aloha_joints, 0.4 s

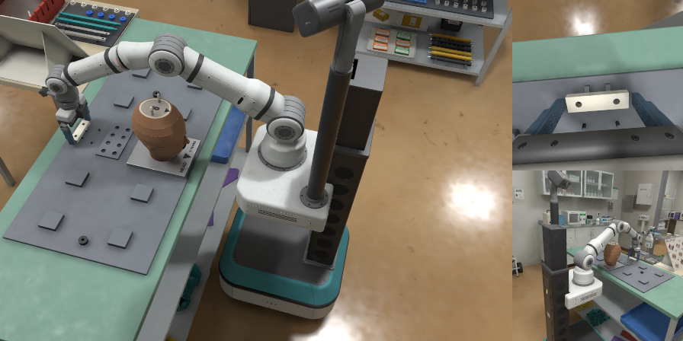R joints -9 54 63 0 63 8, 742 107 34, -1 0 -100, 1 -100 0, 104. Torso joints 415. Base. Camera -98 1051 1293, 14 -59 -79, -96 -26 3
[-0.156, 0.935, 1.107, -0.002, 1.105, 0.145, 0.94, 0.415, 0.000, 0.000, 0.000]

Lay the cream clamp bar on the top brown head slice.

[-0.156, 0.937, 1.106, -0.002, 1.106, 0.145, 0.74, 0.415, 0.000, 0.000, 0.000]
